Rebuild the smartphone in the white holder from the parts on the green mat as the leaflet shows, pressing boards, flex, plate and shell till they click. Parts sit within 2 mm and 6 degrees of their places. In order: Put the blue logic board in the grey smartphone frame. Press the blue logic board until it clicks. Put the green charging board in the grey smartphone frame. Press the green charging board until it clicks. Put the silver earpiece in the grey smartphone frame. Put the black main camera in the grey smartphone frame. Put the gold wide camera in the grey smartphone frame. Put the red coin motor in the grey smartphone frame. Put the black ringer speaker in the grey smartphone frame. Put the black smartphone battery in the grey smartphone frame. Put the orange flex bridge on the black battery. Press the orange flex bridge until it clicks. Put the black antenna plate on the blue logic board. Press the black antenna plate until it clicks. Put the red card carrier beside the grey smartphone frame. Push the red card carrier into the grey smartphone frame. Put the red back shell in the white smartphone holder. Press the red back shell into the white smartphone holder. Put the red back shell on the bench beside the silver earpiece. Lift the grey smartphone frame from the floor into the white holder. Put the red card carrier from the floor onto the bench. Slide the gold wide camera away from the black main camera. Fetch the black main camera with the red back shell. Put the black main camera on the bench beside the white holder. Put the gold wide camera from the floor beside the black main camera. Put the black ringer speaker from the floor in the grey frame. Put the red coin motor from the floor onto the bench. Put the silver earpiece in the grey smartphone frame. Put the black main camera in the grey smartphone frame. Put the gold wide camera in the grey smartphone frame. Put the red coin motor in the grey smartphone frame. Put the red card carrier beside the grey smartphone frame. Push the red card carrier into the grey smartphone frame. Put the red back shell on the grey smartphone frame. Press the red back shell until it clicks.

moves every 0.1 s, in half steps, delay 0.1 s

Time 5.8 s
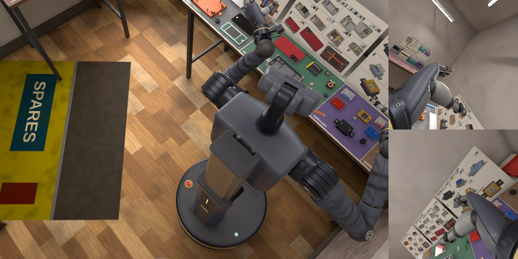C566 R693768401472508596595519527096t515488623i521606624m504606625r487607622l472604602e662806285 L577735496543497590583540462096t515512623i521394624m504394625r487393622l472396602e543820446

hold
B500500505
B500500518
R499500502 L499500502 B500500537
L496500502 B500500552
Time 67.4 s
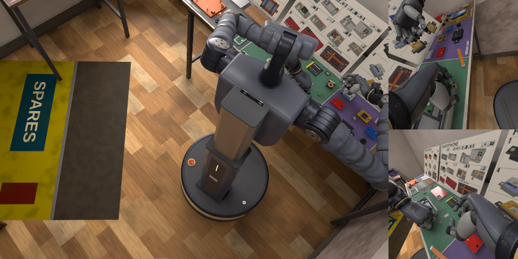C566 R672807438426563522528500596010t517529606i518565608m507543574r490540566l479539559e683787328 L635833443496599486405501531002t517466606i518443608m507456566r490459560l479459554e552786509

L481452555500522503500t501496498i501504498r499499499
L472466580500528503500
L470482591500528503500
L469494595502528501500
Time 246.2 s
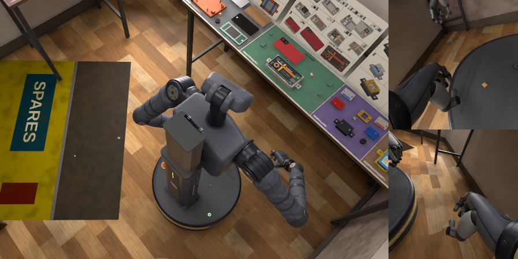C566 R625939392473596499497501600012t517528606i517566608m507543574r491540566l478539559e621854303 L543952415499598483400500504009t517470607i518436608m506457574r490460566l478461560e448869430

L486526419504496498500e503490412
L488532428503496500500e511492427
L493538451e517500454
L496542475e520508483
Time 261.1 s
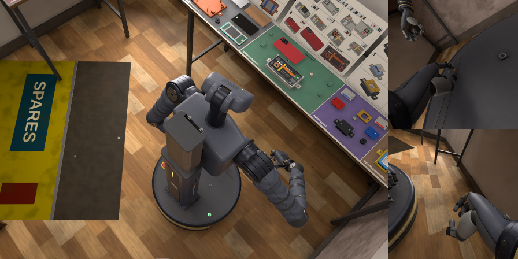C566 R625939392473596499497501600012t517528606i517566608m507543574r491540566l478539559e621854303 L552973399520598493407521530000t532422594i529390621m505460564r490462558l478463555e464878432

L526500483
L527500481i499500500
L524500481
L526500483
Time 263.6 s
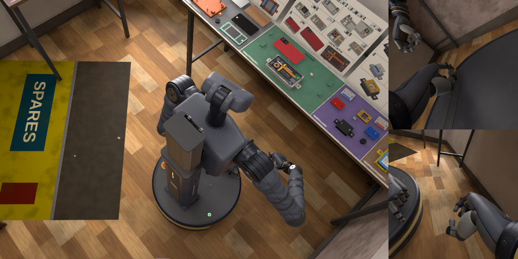C566 R621943390464593498497500600008t518530606i518563607m507543573r490540565l479539559e620856304 L570971387520598493407521530000t532422594i528391622m505460564r490462558l478463555e478882419

R443564471500498540500r500500501l500500501 L500492500i500499500
R444566472500498540500i500501501 Li500499500
R444566472500498540500
R447562475498498538500
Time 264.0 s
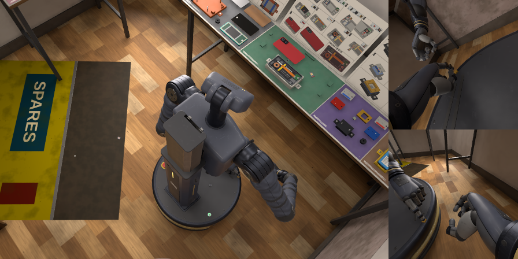C566 R608957384438579498495499600010t517529606i518565608m507543575r490540566l479539560e612866311 L570970387520598494407521530000t532422594i529390621m505460564r490462558l478463555e477882419

R456548480499498531500
R469534486500498521500
R485518492499500510500
hold
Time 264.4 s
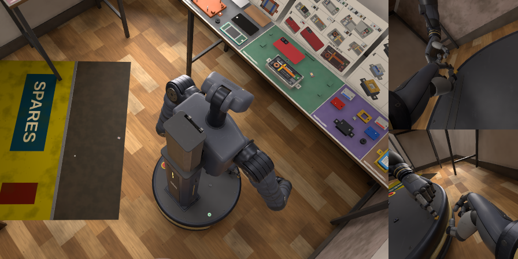C566 R598965380423564497495498600010t517529606i518565608m507543575r490540566l479539560e607874324 L570970387520598494407521530000t532422594i529390621m505460564r490462558l478463555e477882419

hold
hold
L495506503
L490514505
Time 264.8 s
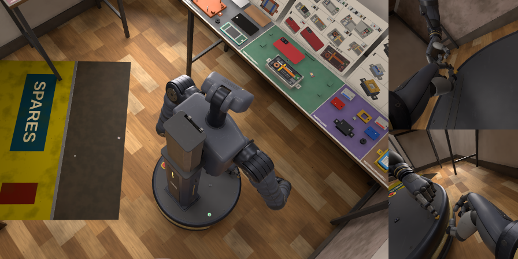C566 R598965380423564497495498600010t517529606i518565608m507543575r490540566l479539560e606874325 L570970387520598493407521530000t532422594i529390621m505460564r490462558l478463555e477882419

L492514503
L499510502
hold
hold
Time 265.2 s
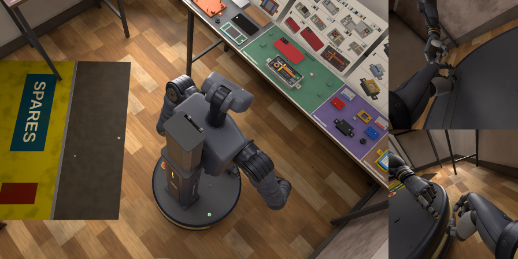C566 R598965380423564497495498600010t517529606i518565608m507543575r490540566l479539560e606874325 L568973388520598494407521530000t532422594i529390621m505460564r490462558l478463555e477882420

L503500503
L507500504
L510500504
L510500504
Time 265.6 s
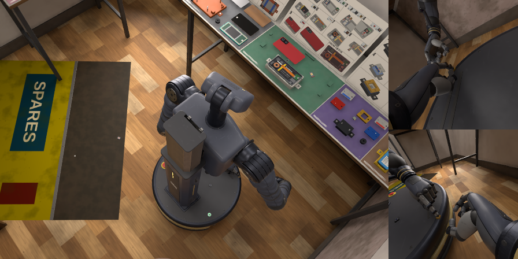C566 R598965380423564497495498600010t517529606i518565608m507543575r490540566l479539560e606874325 L570972389520598493407521530000t532422594i529390621m505460564r490462558l478463555e478882420

L509500505
L509500505
hold
hold
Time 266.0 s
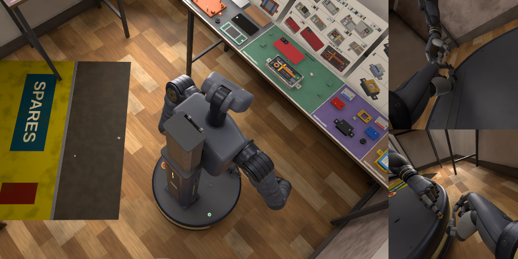C566 R598965380423564497495498600010t517529606i518565608m507543575r490540566l479539560e606874325 L572972389520598493407521530000t532422594i529390621m505460564r490462558l478463555e480883421

hold
L503500500
L507500501
L509500502
L507500501
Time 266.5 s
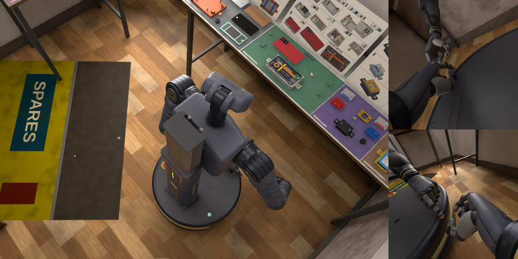C566 R598965380423564497495498600010t517529606i518565608m507543575r490540566l479539560e606874325 L573972390520598494407521530000t532422594i529390621m505460564r490462558l478463555e480883421

hold
hold
hold
L500492500
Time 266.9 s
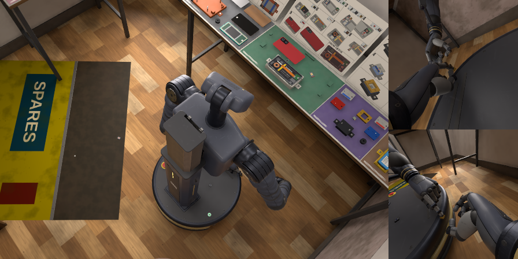C566 R598965380423564497495498600010t517529606i518565608m507543575r490540566l479539560e606874325 L573972390520598493407521530000t532422594i529390621m505460564r490462558l478463555e481883421

L500482500
L497474500
L489472498500504500500
L464478492500514500500
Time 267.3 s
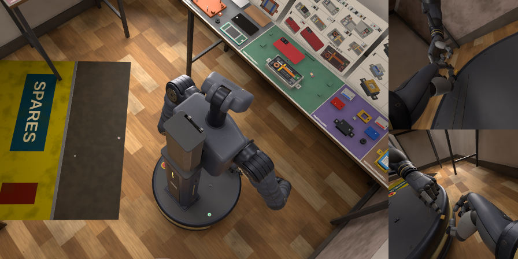C566 R598965380423564497495498600010t517529606i518565608m507543575r490540566l479539560e606874325 L573968390520598493407521530000t532422594i529390621m505460564r490462558l478463555e479882421

L437488487500524500500
L420492485499528502500
L415494484499530502500
L414496483500532500500
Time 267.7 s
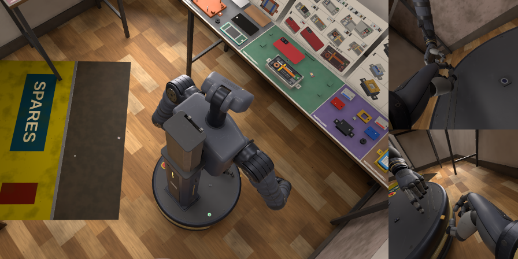C566 R598965380423564497495498600010t517529606i518565608m507543575r490540566l479539560e606874325 L559965387518598490413521546000t532422594i529390621m505460564r490462558l478463555e471881431

L412496481500532500500
L415494481499532502500
L421494484499530502500
L436496488499524502500
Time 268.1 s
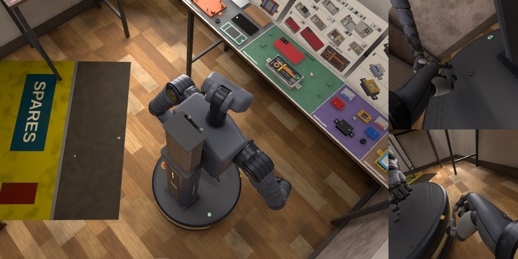C566 R598965380423564497495498600010t517529606i518565608m507543575r490540566l479539560e606874325 L540964383515598487427520565000t532422594i529390621m505460564r490462558l478463555e467877446

L455498490500516500500
L478498494500508500500
hold
L502500501
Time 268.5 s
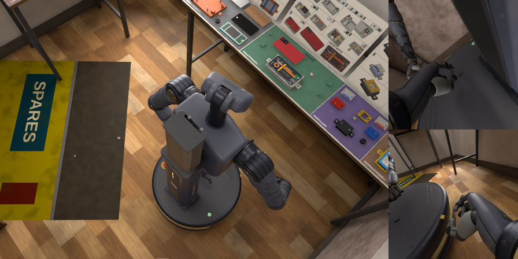C566 R598965380423564497495498600010t517529606i518565608m507543575r490540566l479539560e606874325 L532964381514598485434520572000t532422594i529390621m505460564r490462558l478463555e466875452

hold
hold
L500500500
hold
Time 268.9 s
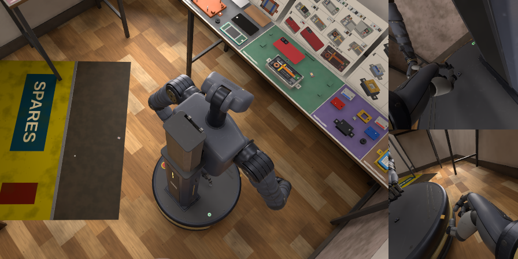C566 R598965380423564497495498600010t517529606i518565608m507543575r490540566l479539560e606874325 L532964381514598485434520572000t532422594i529390621m505460564r490462558l478463555e466875453

hold
L501498498
hold
hold
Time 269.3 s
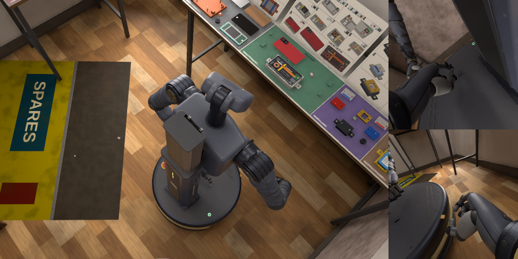C566 R598965380423564497495498600010t517529606i518565608m507543575r490540566l479539560e606874325 L532964381514598485433520572000t532422594i529390621m505460564r490462558l478463555e466875453

hold
hold
hold
hold
